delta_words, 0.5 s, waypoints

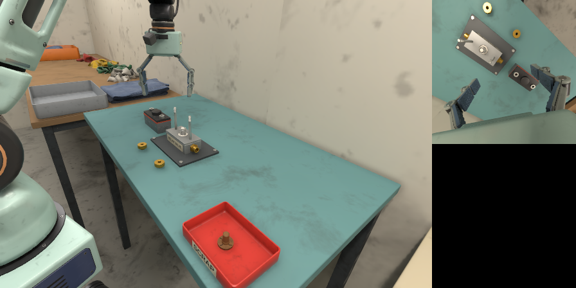R -149 217 736, 0 100 -1, -100 0 1, 128. Base. Camera 1220, 1 47 88, 100 -3 0

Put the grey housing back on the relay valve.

R left 59 down 39 away 77 cw 44 B500500500
